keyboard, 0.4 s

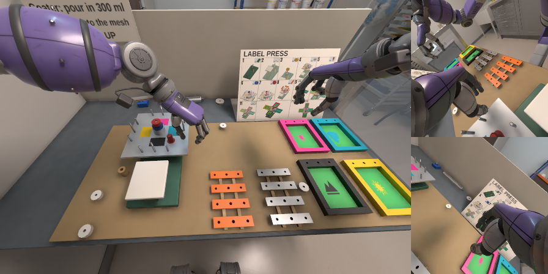R 285 234 315, 0 100 -1, -30 1 96, 39, tips 15 20 124, 24 74 125, 6 73 125, -10 40 66. L -46 318 269, -1 100 0, -98 0 21, 32, tips 15 -23 125, 23 -70 125, 6 -70 125, -10 -40 66. Base. Head -2 50. Camera 462, 0 76 65, 100 0 0

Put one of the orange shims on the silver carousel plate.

L> d26 f13 s14 q23
